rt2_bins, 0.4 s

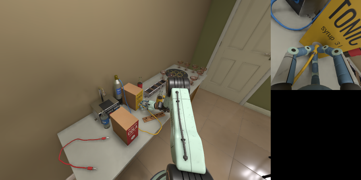R 541 -309 56, 85 33 -41, 43 -88 18, 11, tips 0 -13 144, 7 8 142, -16 6 145. Base. Head -38 38. Camera 36 156 772, 62 -48 -62, -62 -79 0

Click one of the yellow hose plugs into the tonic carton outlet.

0 129 128 128 77 116 129 255 128 128 128 129 127 128 128 128 128 128 128 128 128 128
